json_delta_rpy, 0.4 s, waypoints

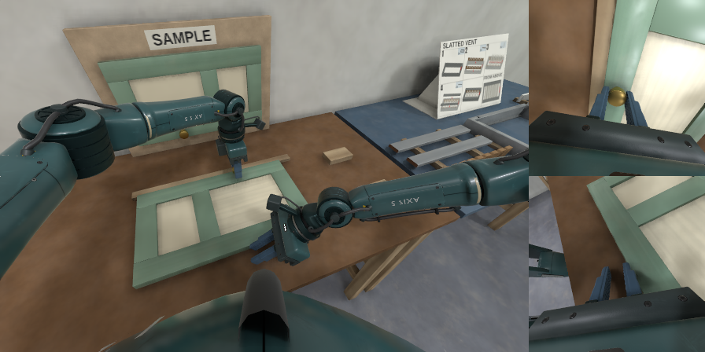R 336 16 19, -9 71 -70, 99 11 -2, 23. L 586 82 41, 0 0 -100, -94 -33 0, 29. Base. Head 0 45. Camera 110 -1 488, 71 0 -70, 0 -100 0

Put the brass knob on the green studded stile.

{"right": {"position": {"x": 5.3, "y": 1.9, "z": -0.1}, "rotation": {"roll": 0.2, "pitch": -0.5, "yaw": -0.6}, "grip": 0.23}, "left": {"position": {"x": -0.1, "y": -0.9, "z": -2.1}, "rotation": {"roll": -0.2, "pitch": -0.2, "yaw": -50.5}, "grip": 0.16}, "base": {"forward": -0.1, "left": -0.2, "turn_left": 0.0}}
